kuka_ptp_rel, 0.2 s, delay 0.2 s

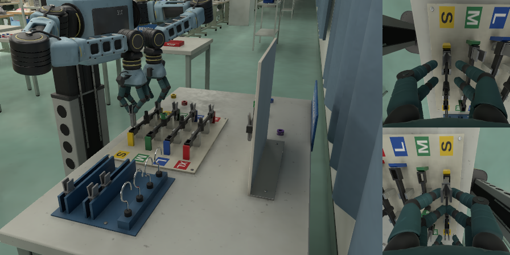R joints 76 58 -85 137 -101 91 69, 324 -162 129, 0 -1 -100, -98 -17 0, 8, tips 19 -12 130, 19 12 130, -19 5 128, -19 -6 128. L joints 95 19 -105 124 -94 76 115, 293 6 111, 0 0 -100, 98 17 0, 32, tips 18 24 131, 19 -24 131, -19 -23 131, -19 24 131. Torso joints 728. Base. Camera 1000 -1007 523, -44 80 -40, 88 48 0

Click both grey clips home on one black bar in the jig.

R: PTP_REL {A1 -0.54, A2 0.06, A3 -0.48, A4 -0.20, A5 -0.89, A6 -0.49, A7 -0.19}
R: GRIP(0.0)
L: PTP_REL {A1 -0.48, A2 -0.32, A3 -1.28, A4 -0.48, A5 -1.02, A6 -1.02, A7 0.53}
L: GRIP(32.1)
